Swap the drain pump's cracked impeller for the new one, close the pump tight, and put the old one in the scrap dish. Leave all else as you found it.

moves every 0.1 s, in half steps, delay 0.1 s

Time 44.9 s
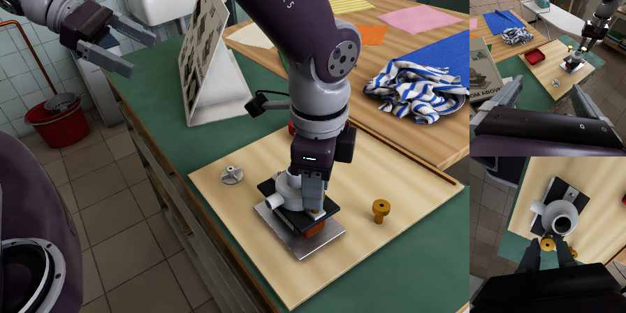C541 R519596334500600500546500589032e476488312 L449560396582556485476508403094e380469375

R498498498498614500500
R498498498498614500500
R498498500500614498500
R500498500500614498500
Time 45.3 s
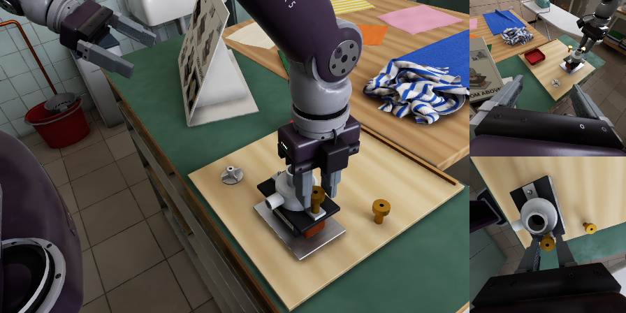C541 R519596333499600500597501525032e476488312 L449560396582556485476508403094e380469375

R500498500500614500500
R498500498500614500500
R498500498500606500500
R498498498498566500500
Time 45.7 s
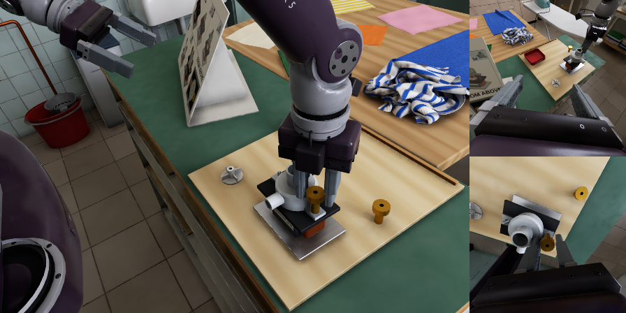C541 R519596334500600500583500445032e476488312 L449560396582556485476508403094e380469375

R498496500498526500500
R498498500
hold
R500498498500498500468
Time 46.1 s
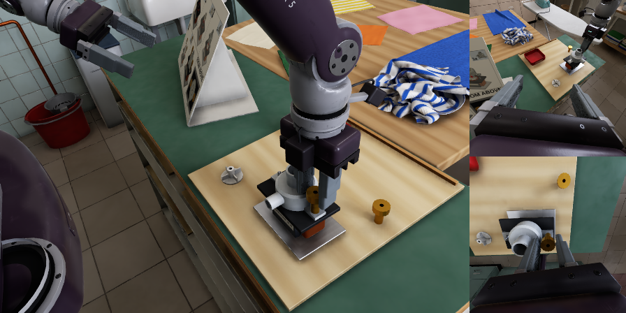C541 R519596334499600500563500422032e476488312 L449560396582556485476508403094e380469375

hold
hold
hold
R498498498502492498500
R498498498502454500500
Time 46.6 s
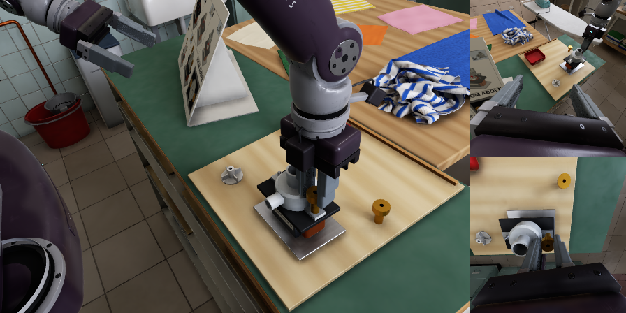C541 R519596334499600500564500423026e477488312 L449560396582556485476508403094e380469375

R498498498500412500500
R498498498500390500500
R500498498502386500500
R500498498502386500500
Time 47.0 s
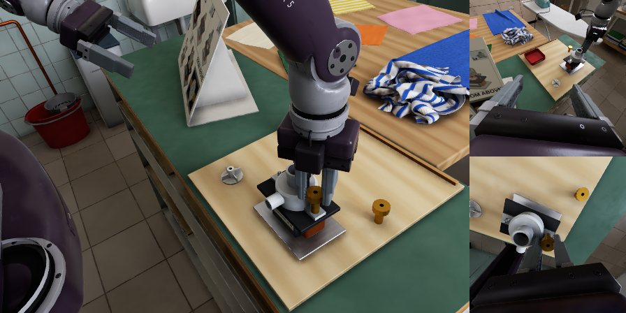C541 R519596334500600500594500466026e476488312 L449560396582556485476508403094e380469375

R500498498502386500500
R500498498500386500500
R502498498500386500500
R502498498500386500500
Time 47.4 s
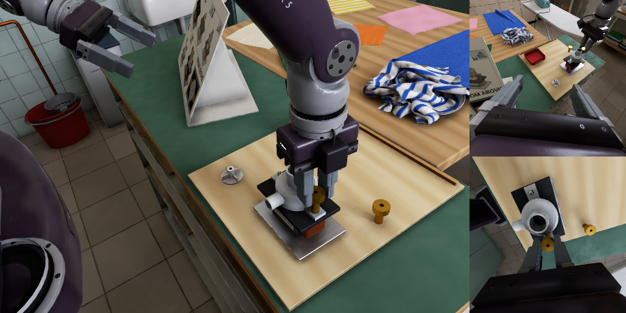C541 R518596334500600500588500547026e476488312 L449560396582556485476508403094e380469375

R502498498500386500500
R502498498500386500500
R502498500500386500500
R502498500502386500500
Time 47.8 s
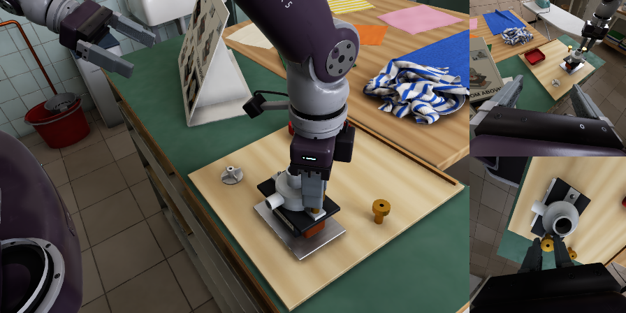C541 R518596334500600500534500594026e476488312 L449560396582556485476508403094e380469375

R502498500502386500500
R502498500502386500500
R502498502502386500500
R502498502502386500500
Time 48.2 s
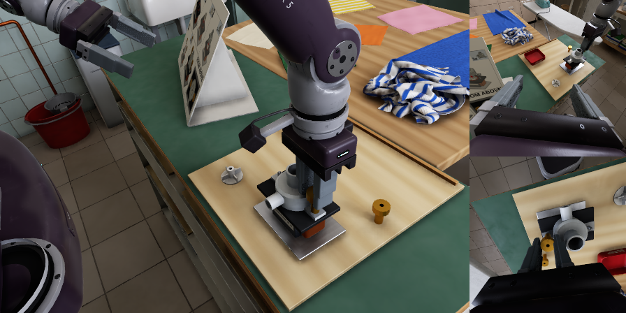C541 R518596333499600500444500583026e476488312 L449560396582556485476508403094e380469375

R502498502502386500500
R502498502502386500500
R500498502502386500500
R500498502502386500500
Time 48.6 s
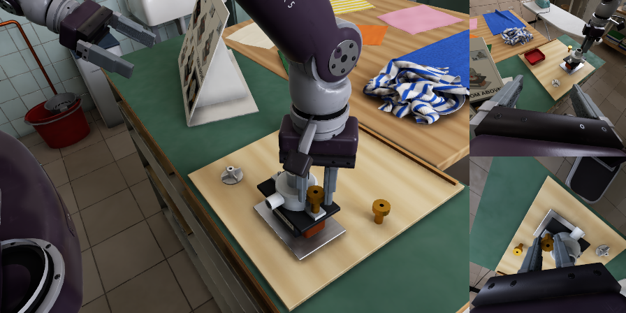C541 R519596333499600499401499514026e476488312 L449560395582556485476508403094e380469375

R500498502502386500500
R500498502502386500500
R498498502502386500500
R498498502502386500500
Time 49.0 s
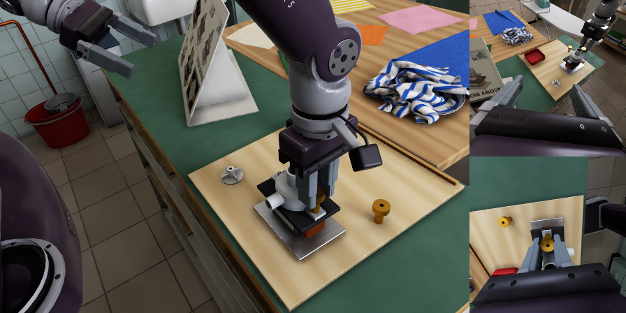C541 R519596333500600499423499436026e476488312 L449560395582556485476508403094e380469375

R498498502502386500500
R498498500502386502500
R498498500502394502500
R498498500502432500500
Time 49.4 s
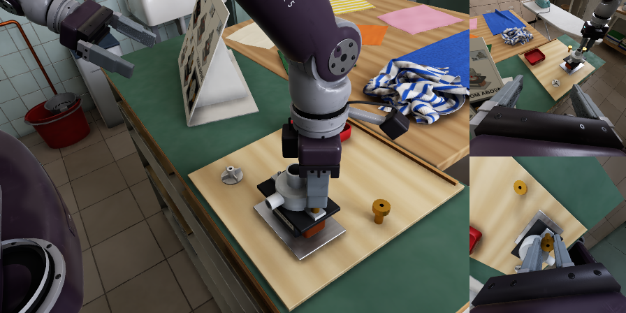C541 R519596333500600499496499400026e476488312 L449560396582556485476508403094e380469375

hold
R498498500502496500500
hold
hold
R498498500500546500510
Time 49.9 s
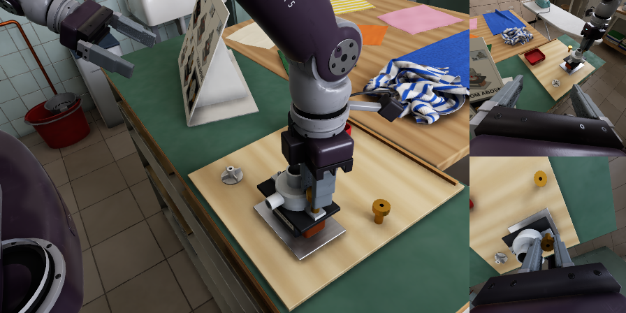C541 R519596333500600500526500403026e476488312 L449560396582556485476508403094e380469375

R498498500500594500506e502496502
R498498498500614500500e504494501 Le497504494
R498498498500614500500
R498500498500614500500
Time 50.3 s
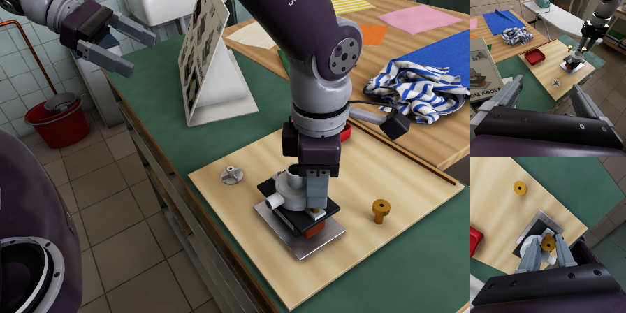C541 R519596334500600500473500404032e477488312 L449560396582556485476508403094e380469375

R498498498498614498500
R498498498498614500500
R498498500500614500500
R500498500500614500500
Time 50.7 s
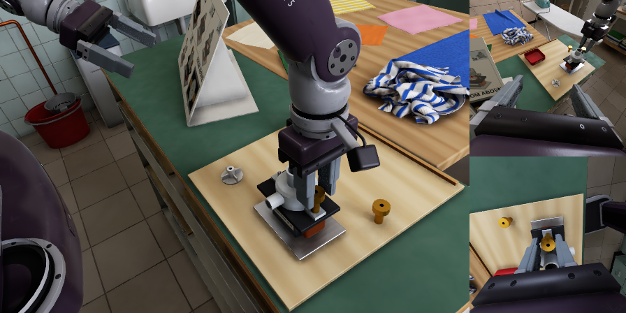C541 R519596333500600500415500447032e477488312 L449560396582556485476508403094e380470374

R498498498498614500500
R498498498498614500500
R498498498500614500500
R498500500500614500500
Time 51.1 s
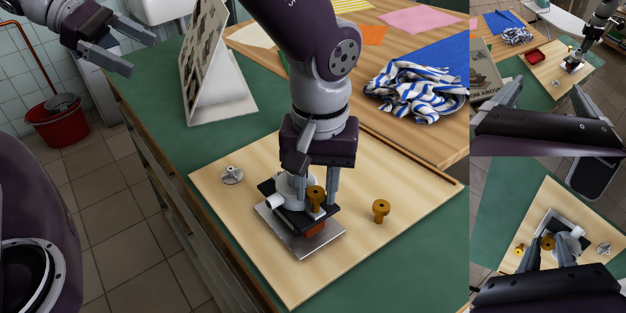C541 R519596334500600500407500537032e477488312 L449560396582556485476508403094e380470374

R498500498500614500500
R498498498500612500500
R498498498500612500500
R498498500498614500500
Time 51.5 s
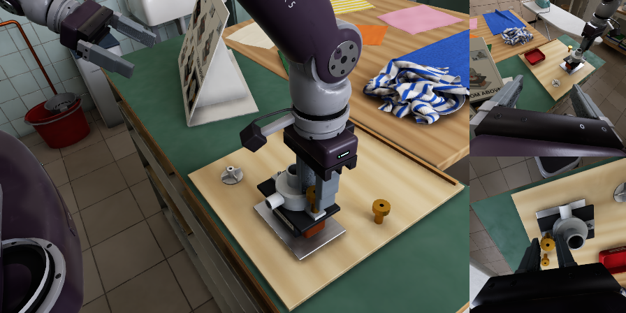C541 R519596333500600500465500594032e477488312 L449560396582556485476508403094e380470374

R500498500498614500500
R500498500500614500500
R498498498500614498500
R498498498500614498500
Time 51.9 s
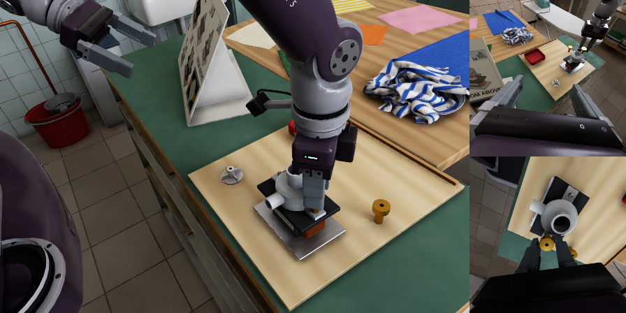C541 R519596334499600500546500589032e477488312 L449560396582556485476508403094e380470374

R498498498500614500500
R498498498500614500500
R498498498500614500500
R498498500500614500500
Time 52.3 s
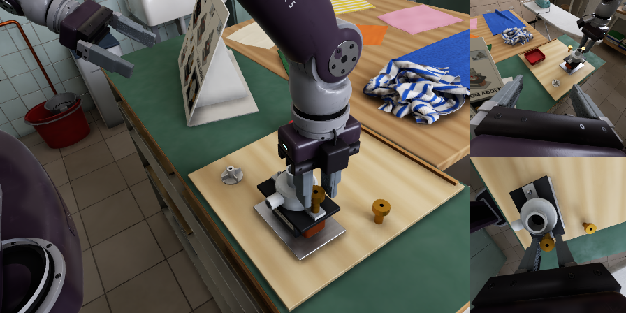C541 R519596333500600500597500525032e477488312 L449560396582556485476508403094e380470374

R498498500498614500500
R498498498498614500500
R498500498500606498500
R498500498500568498500
